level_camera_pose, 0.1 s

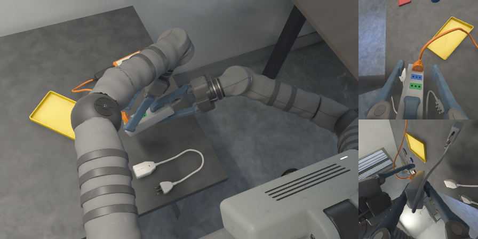R 45 952 610, -90 35 -27, 41 89 -21, 29. L -37 960 598, -45 82 -35, -17 31 94, 80. Camera 1110, 10 85 52, 99 -11 0
R511738402410535473541589479029 L491740399455582465483531594080

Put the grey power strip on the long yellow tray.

R511738402410535474540589479000 L492740399460585465483531594080
